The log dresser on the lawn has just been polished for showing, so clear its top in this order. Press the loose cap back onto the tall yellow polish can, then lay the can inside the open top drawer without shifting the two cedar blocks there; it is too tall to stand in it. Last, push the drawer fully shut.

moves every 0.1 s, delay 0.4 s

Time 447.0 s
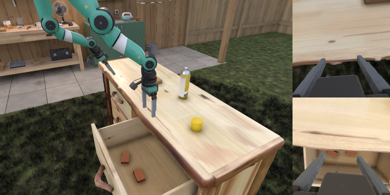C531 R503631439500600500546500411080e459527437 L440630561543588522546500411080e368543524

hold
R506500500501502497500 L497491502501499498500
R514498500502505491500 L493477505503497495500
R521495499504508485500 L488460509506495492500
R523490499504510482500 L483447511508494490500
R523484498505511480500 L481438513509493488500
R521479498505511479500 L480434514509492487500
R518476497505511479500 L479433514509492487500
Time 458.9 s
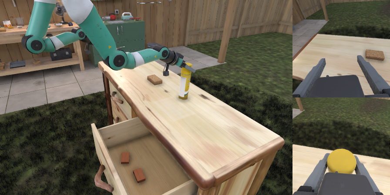C531 R562601499571553546554500416056e467563438 L446586560563548562570500429080e364559479

R498495499
R500490500
R501489501500500500500
R502491501
hold
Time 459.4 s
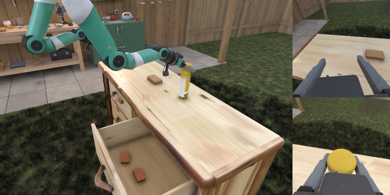C531 R561601499571554546554500416056e466564438 L446586560563548562570500429080e364559479

hold
hold
R500505500
R500510500500500500514
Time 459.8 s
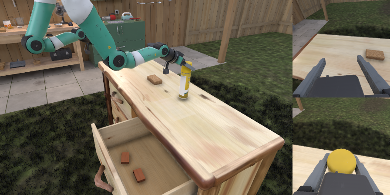C531 R562598499571554546554500416056e467563438 L445586560563548562570500429080e364559479

R500510500
hold
hold
R499500499500500499500
R499493499504500494500
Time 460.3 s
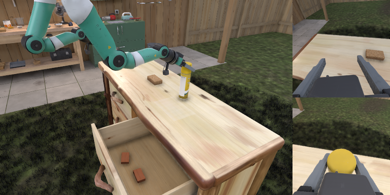C531 R562600499571554546554500416060e467563438 L445586560563548562570500429080e364559479

R499485499508500488500
R498478499511500483500
R497474498513500481500
R497472498513500480500
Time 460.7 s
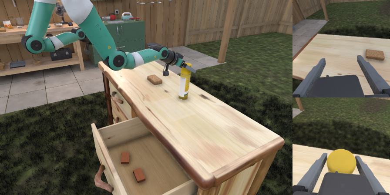C531 R562600499572552546554500416070e466563437 L446586560563548562570500429080e364559479

R497471497514500479500
R497472497514500479500
R496473497513500480500
R496478497511500484500
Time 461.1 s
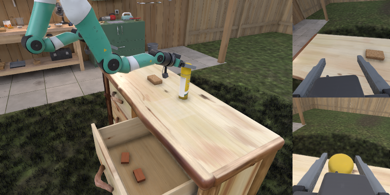C531 R561592499580531552554500416070e460566434 L446586560563548562570500429080e364559479

R497483498508500488500
hold
R499495499502500496500
hold
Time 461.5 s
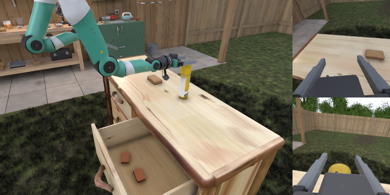C531 R560583498584505554554500416070e458567432 L446586560563548562570500429080e364559479

hold
hold
R500501500
R500504500e500504500 L500503500e500504500
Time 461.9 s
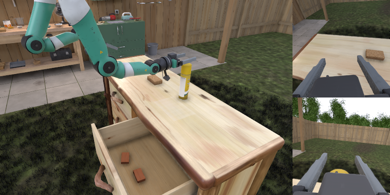C531 R559581497584497554554500416070e458567432 L446586560563548562570500429080e364559479

R500510500e500510500 L500510500e500510500
R500518500e500518500 L500518500e500518500
R500526500e500523500 L500526500e500523500
R500532500e502526501 L500532500e500526500
R500532500e501527501 L500532500e500527500
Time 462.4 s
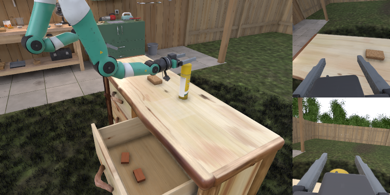C531 R559582497584497554554500416070e458568432 L446587560563548562570500429080e364560479

R500529500e500527501 L500529500e500527500
R500527500e500527500 L500527500e500527500
R500527501e500527500 L500526500e500527500
R500527500e500527500 L500527500e500527500
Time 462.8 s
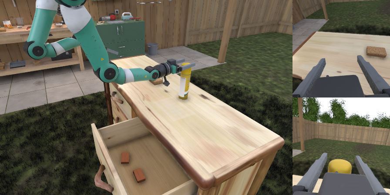C531 R559592497584497554554500416070e458576432 L446597560563548562570500429080e364568479

R500526500e500527500 L500526500e500527500
R500526500e500527500 L500527500e500527500
R500527500e500527500 L500527500e500527500
R500527500e500527500 L500526500e500527500
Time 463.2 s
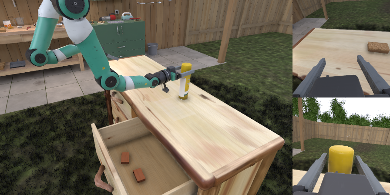C531 R559601497584497554554500416070e458585432 L446606560563548562570500429080e363577479

R500526500e500527500 L500526500e500527500
R500523500e499527499 L500523500e500527500
R500517500e498525499 L500518500e500524500
hold
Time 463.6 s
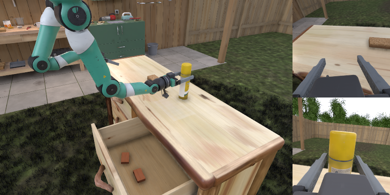C531 R559610497584497554554500416070e458594432 L446615560563548562570500429080e364586479

R500504500
hold
hold
R500501500500500500460
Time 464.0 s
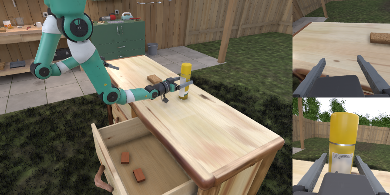C531 R559616497584497554554500416070e458602432 L446621560563548562570500429080e364594479

R500500500500500500460
R500500500500500500460
R500500500500500500460
R500500500500500500490
R500500500500500500490
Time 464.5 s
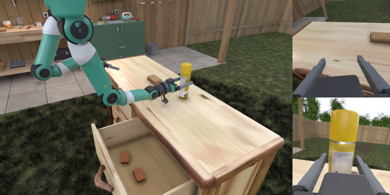C531 R559616497584497554554500416067e458603432 L446621560563548562570500429080e364594479

R499498499500500501490
R494491496498500501500
R486484490496500501500
R470482481491500501500
R456485473487499502500
R446489466485498503500
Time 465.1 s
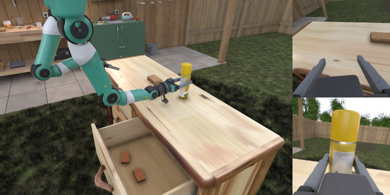C531 R559616497584498554554500416056e457603431 L446621560563548562570500429080e364594479

R442492463484497503500
R442495462483497503500
R442498461483496503500
R443501461483496503500
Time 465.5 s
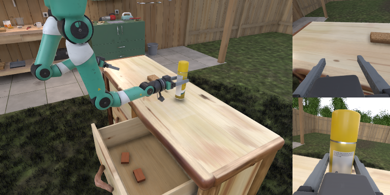C531 R549611491584506554554492416056e443606423 L446621560563548562570500429080e364594479

R443503460482496503500
R443507460482496504500
R443511460481496504500
R444517460481496504500
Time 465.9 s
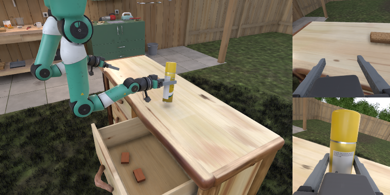C531 R530610478581520555558479421056e425604412 L446621560563548561570500429080e364594479

R445523461480496505500
R448531462480495505500
R451538464480495506500
R455546466480495506500
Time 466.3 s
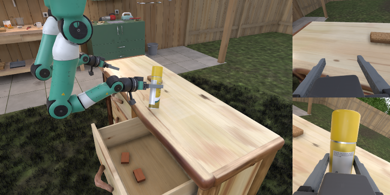C531 R511612465577535552563466430056e407597403 L446621560563548561570500429080e364594479

R458552468479496507500e468475510
R463556469479496507500e477483514
R468559471480496507500e487490509
R473561472480497508500e494498514
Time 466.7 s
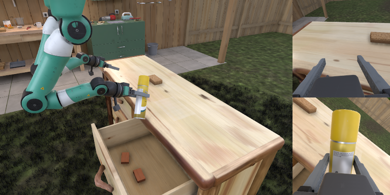C531 R493623453572551547569456442056e391586402 L446621560562548562570500429080e364594479

R479562471481498508500e497504537
R488563471481499509500e505513549
R497563470482500510500e516520556
R508558467485502510500e530527557
